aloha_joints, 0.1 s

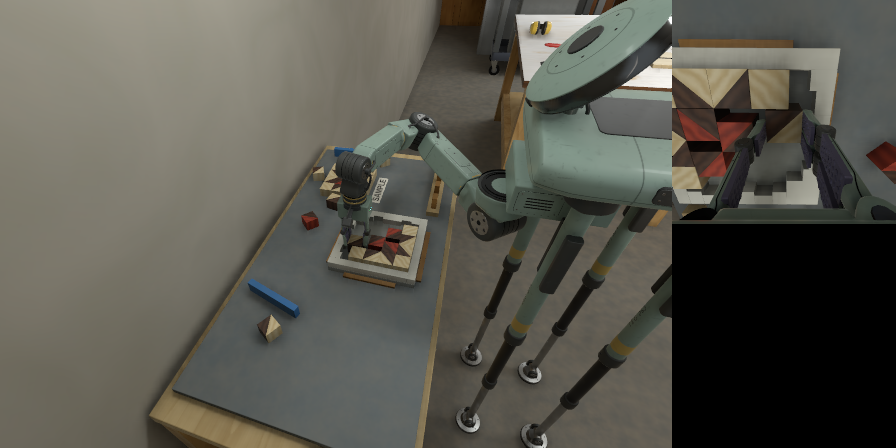R joints 50 103 -70 123 -68 99 -13, 587 91 918, 0 0 -100, 100 0 0, 41. Torso joints 584. Base. Camera 370 783 1647, 27 -68 -68, -95 -31 -7
[0.871, 1.798, -1.226, 2.142, -1.187, 1.731, -0.228, 0.34, 0.584, 0.000, 0.000, 0.000]

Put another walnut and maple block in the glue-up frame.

[0.867, 1.797, -1.230, 2.142, -1.190, 1.728, -0.226, 0.28, 0.584, 0.000, 0.000, 0.000]
